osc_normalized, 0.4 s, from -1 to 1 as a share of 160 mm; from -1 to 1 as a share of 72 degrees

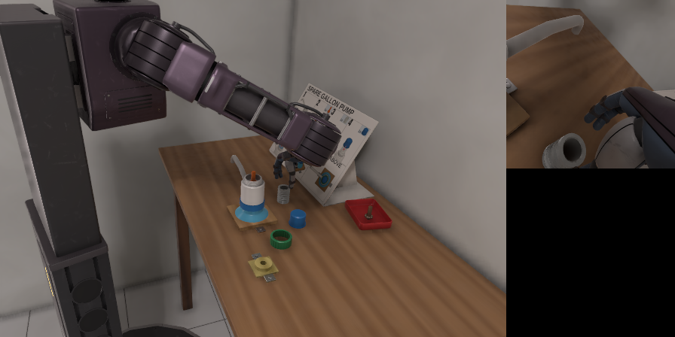R 480 -40 72, 0 0 -100, 12 99 0, 53, tips 13 6 105, 20 72 106, 5 72 105, -8 34 55, -18 33 50. Base. Camera -197 -795 637, 53 71 -47, 81 -58 3

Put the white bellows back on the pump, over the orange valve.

[-0.002, -0.001, -0.150, 0.000, 0.000, 0.000, -0.02, 0.000, 0.029, 0.000, 0.000, -0.017, 0.001, 0.000, -0.023, 0.004, 0.000, 0.000, 0.000, 0.001, 0.000, 0.007, 0.000, 0.000, 0.000]
